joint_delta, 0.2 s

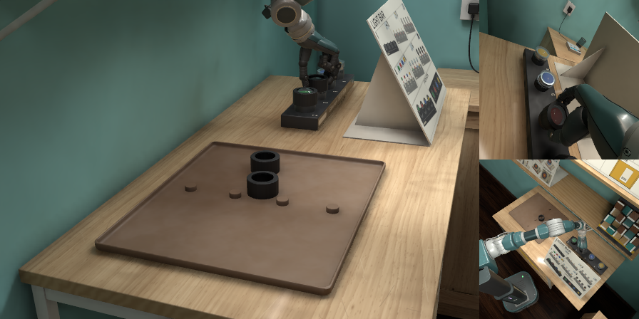R joints 41 115 -112 68 118 -71 141, -92 -702 81, 0 0 -100, -93 36 0, 51, tips 14 13 124, 24 79 125, 5 78 125, -10 43 56, -22 41 51. Torso joints 778. Base. Camera 1167 64 494, -71 -58 -39, -62 78 -3

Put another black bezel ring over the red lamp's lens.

R503497496494504500495487t500503500i500499500m500499500r500500500l501499501 B500500500
